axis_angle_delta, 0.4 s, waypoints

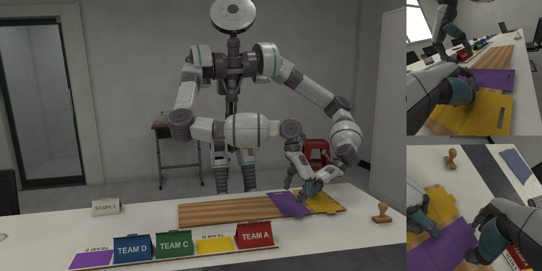R 610 72 94, -29 -22 -93, 89 30 -34, 57, tips 21 19 154, 30 97 155, 5 97 155. L 515 201 14, -14 -39 -91, -59 77 -24, 0, tips 44 -96 117, 40 -136 149, 7 -50 80. Base. Camera 1549 -426 564, -97 15 -21, 16 99 -6

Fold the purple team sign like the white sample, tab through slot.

right position: 2.3 1.6 -3.0; rotation: 0.33 -0.46 0.83 5.3; gripper: 5.8; thumb: 0.0 0.0 0.0; index: 0.0 0.0 0.0; middle: 0.0 0.0 0.0
left position: 0.2 -0.2 -1.2; rotation: -0.02 0.41 0.91 0.2; gripper: 0.1; thumb: 0.0 0.0 0.0; index: 0.0 0.0 0.0
base: 0.0 0.0 0.0
